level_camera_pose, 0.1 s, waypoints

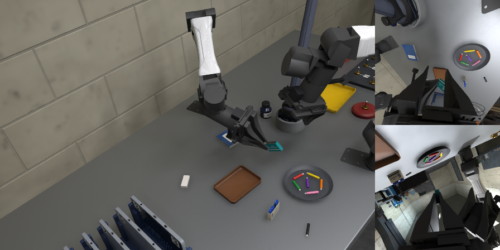R 132 675 721, 80 29 -53, 60 -24 77, 9. L 249 620 766, -34 93 16, 31 27 -91, 40. Camera 792, -8 62 78, 99 14 0
R533669430580529447560476577009 L562655441466593516531527409040

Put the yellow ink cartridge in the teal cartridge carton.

R525661415586511450550496586007 L561657438469595509569529433039
